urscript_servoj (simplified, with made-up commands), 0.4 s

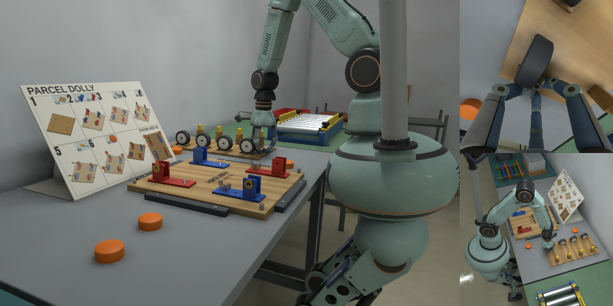R joints 19 28 129 10 15 63, 335 -124 826, 1 0 -100, -3 -100 0, 19, tips 0 -14 147, 14 9 148, -18 10 147. Torso joints 273. Base. Camera -85 1037 1114, 41 -88 -24, -90 -43 2
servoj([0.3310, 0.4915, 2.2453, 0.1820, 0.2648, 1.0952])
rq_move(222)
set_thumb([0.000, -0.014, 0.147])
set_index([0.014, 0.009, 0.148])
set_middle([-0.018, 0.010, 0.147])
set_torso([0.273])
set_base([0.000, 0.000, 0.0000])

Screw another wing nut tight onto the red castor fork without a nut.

servoj([0.3319, 0.4613, 2.2476, 0.1663, 0.2961, 1.1063])
rq_move(255)
set_thumb([0.000, -0.006, 0.142])
set_index([0.003, 0.001, 0.141])
set_middle([-0.007, 0.004, 0.141])
set_base([0.000, 0.000, -0.0001])
